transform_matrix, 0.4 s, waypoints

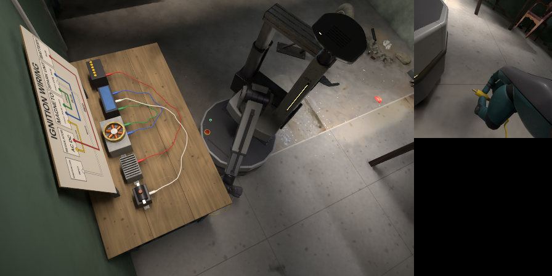R 366 264 200, -11 -15 -98, -53 84 -7, 0, tips 18 38 104, 19 58 104, 7 32 70, -8 29 64, -17 31 56. Base. Camera 977 204 2019, -38 -18 -91, -66 74 14
matrix: -0.840 -0.531 -0.112 0.366 -0.514 0.845 -0.151 0.264 0.175 -0.069 -0.982 0.200; gripper: 0.000; thumb: 0.018 0.038 0.104; index: 0.019 0.058 0.104; middle: 0.007 0.032 0.070; ring: -0.008 0.029 0.064; little: -0.017 0.031 0.056
base: 0.000 0.000 0.000

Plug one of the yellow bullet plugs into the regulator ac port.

matrix: -0.840 -0.531 -0.113 0.366 -0.514 0.845 -0.151 0.263 0.175 -0.069 -0.982 0.240; thumb: 0.019 0.046 0.099; index: 0.021 0.051 0.100; ring: -0.009 0.029 0.063; little: -0.016 0.031 0.057
